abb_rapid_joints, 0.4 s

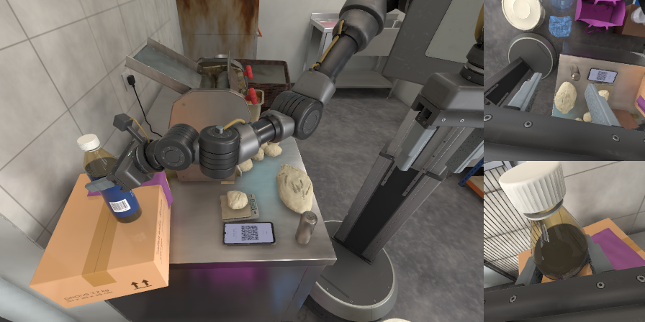R joints 44 2 6 55 46 -29 -10, 764 -504 296, 61 -68 -41, -74 -67 0, 54. L joints 129 -4 -121 108 -46 27 -117, 436 -5 435, 1 -1 -100, 65 -76 1, 65. Torso joints 934. Camera 805 -42 650, -55 -51 -66, -69 73 1
T_ROB_R: MoveAbsJ [44.4,2.0,6.3,54.9,46.1,-29.0,-9.8], vmax, fine, tool0;
T_ROB_R: g_MoveTo 53.5;
T_ROB_L: MoveAbsJ [128.6,-4.5,-120.8,108.1,-46.3,26.5,-116.9], vmax, fine, tool0;
T_ROB_L: g_MoveTo 65.4;
Set_torso [934.1];

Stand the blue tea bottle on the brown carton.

T_ROB_R: MoveAbsJ [44.5,2.0,6.3,54.6,46.0,-28.9,-9.7], vmax, fine, tool0;
T_ROB_R: g_MoveTo 89.5;
